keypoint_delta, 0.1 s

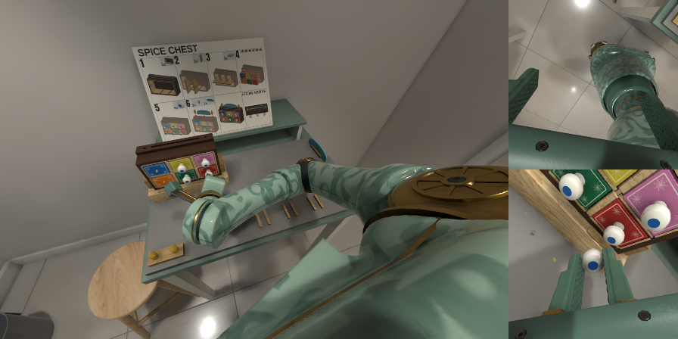R -131 411 294, -24 57 78, 31 -72 62, 21. L -347 218 -74, 0 100 0, 79 0 61, 110. Base. Head -37 49. Camera 1304, 0 75 66, 100 0 0

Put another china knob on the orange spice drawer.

R476511482506464529484489498 L500500500501499500501500500 B500500500 E501500
